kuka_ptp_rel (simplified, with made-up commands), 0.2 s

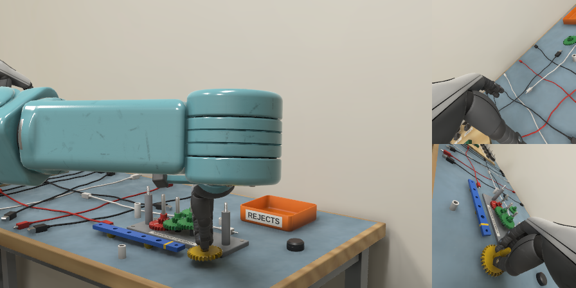R joints 126 80 -125 129 81 -38 8, 451 -260 45, 6 5 -100, 74 67 8, 7, tips 15 36 124, 23 58 125, 6 58 125. L joints 79 63 -32 129 72 -105 51, 459 292 206, 0 0 -100, -100 0 0, 96, tips 15 12 123, 21 -106 124, 4 -106 125. Torso joints 222. Base. Camera -269 -860 375, 77 61 -17, 62 -78 -1

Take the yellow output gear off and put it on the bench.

R: PTP_REL {A1 -1.72, A2 -0.18, A3 -0.59, A4 -0.95, A5 0.69, A6 2.00, A7 -3.02}
R: GRIP(0.0)
R: SET_thumb({thumb_x -0.4, thumb_y -2.4, thumb_z 1.1})
R: SET_index({index_x 0.7, index_y 1.2, index_z 0.6})
L: PTP_REL {A1 -0.01, A2 0.03, A3 0.04, A4 0.15, A5 0.04, A6 -0.04, A7 0.11}
